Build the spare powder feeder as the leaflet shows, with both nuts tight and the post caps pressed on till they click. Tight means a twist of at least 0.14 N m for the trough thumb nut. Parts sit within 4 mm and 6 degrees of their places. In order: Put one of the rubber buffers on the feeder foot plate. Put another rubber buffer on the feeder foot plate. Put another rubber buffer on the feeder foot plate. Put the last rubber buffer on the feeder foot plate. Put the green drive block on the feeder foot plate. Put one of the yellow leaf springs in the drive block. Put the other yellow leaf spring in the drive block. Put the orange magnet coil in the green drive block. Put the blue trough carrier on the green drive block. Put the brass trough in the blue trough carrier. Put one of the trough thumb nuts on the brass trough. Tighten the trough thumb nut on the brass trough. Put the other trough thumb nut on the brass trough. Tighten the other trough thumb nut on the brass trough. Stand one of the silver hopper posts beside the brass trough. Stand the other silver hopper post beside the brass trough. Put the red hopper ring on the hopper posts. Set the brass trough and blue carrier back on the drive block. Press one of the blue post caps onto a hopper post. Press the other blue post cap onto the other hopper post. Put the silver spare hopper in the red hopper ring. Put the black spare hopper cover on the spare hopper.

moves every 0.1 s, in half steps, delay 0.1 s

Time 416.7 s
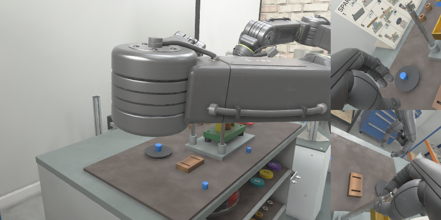C516 R544544446496600498405496468002t513530604i513550605m506538553r491536547l482535543e628500500 L505551427498600506532506406024t512479605i520442605m505443605r492466555l482467550e498512328

hold
hold
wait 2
R502504499
R500512500499500498500
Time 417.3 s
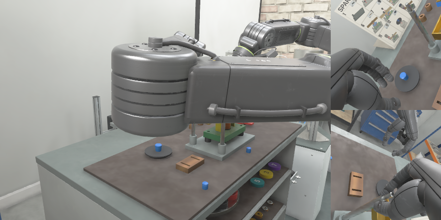C516 R544545446496600498405496468002t513530604i513550605m506538553r491536547l482535543e627500500 L505551427498600506532506406024t512479605i520442605m505443605r492466555l482467550e498512328

R499524498
R499534498
R501532498
R502524499
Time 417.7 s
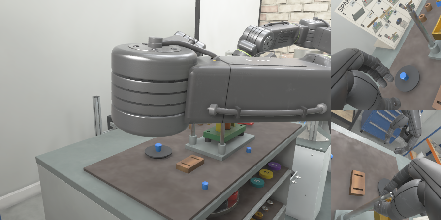C516 R543548446497600498405496468002t513530604i513550605m506538553r491536547l482535543e627502500 L505551427498600506532506406024t512479605i520442605m505443605r492466555l482467550e498512328

hold
hold
hold
hold
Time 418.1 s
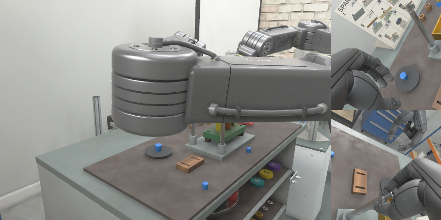C516 R543551446497600498405496468001t513530604i513550605m506538553r491536547l482535543e626503501 L506551427498600506532506406024t512479605i520442605m505443605r492466555l482467550e498512328

Rt501507498i501494498m500500499
R502500499t500502499i500498499m500500499
Rt500499500i500501500m500500501
Rt500498500i500501500m500500501
Rt500498500i500502500
R504494499t500498500i500502500e499490498
R504470499t500494500i500505500m500500501r500499501l500500501
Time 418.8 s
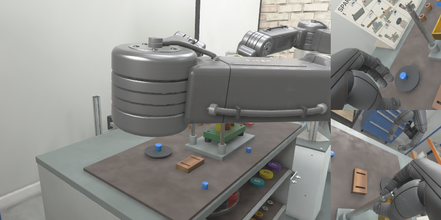C516 R543551446497600498405496468005t513528604i513552605m506538554r491536547l482535543e626503501 L505551427498600506532506406024t512479605i520442605m505443605r492466555l482467550e498512328

R504444499t500494500m500498503r500500501l501498502
R502428499t500495500m500499503r501497503l500499504
R502428499m500499506r500498505l500499503
R502448499r500499505
